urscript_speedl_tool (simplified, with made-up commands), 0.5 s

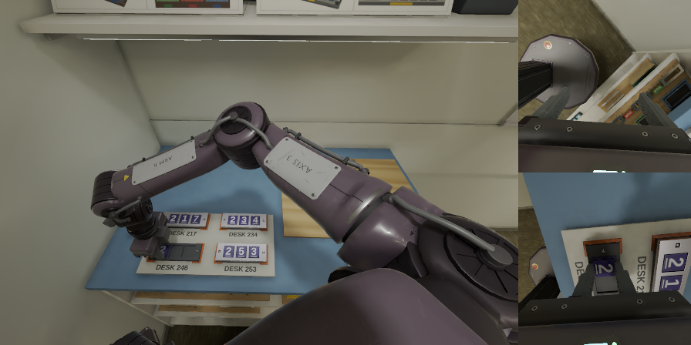R -288 606 265, -1 100 0, 2 0 100, 32. L -206 613 5, -11 99 0, -62 -7 78, 110. Base. Head -34 46. Camera 643, 0 72 69, 100 0 0

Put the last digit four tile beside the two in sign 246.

right: speedl(in_tool([0.001, 0.000, -0.001, 0.00, 0.00, 0.00]), a=5)
right: rq_move(146)
left: speedl(in_tool([0.000, 0.000, 0.000, 0.00, 0.00, 0.00]), a=5)
left: rq_move(0)
set_base([0.000, 0.000, 0.000])
set_head([0.00, 0.00])
